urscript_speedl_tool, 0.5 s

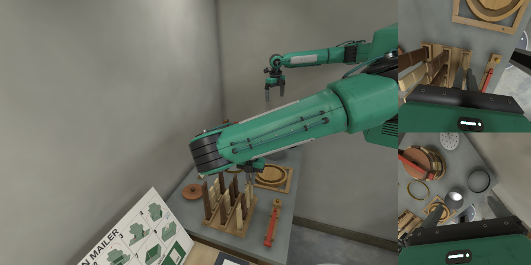R 407 428 1255, 1 100 1, 86 -1 50, 110. L 159 642 769, 0 100 0, 89 0 -45, 10. Base. Camera 770, -5 44 90, 99 11 0

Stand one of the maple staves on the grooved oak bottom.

speedl(in_tool([-0.001, -0.001, -0.001, 0.00, 0.00, 0.00]), a=5) # right
rq_move(0) # right
speedl(in_tool([0.042, 0.011, -0.121, 0.00, -0.01, -0.17]), a=5) # left
rq_move(255) # left
set_base([0.000, 0.000, 0.000])
